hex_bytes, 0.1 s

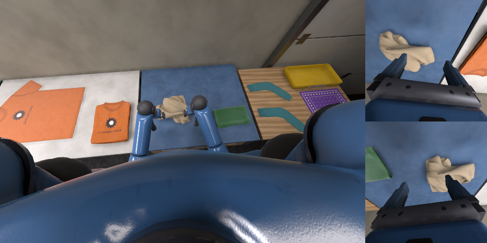R 69 717 359, -5 97 24, -98 0 -20, 94. L -171 718 333, 0 97 25, -100 0 -2, 94. Base. Head -6 67. Camera 1724, 0 92 39, 100 0 0

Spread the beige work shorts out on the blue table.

8008008008008008000008008008008008008000007FD859801800800
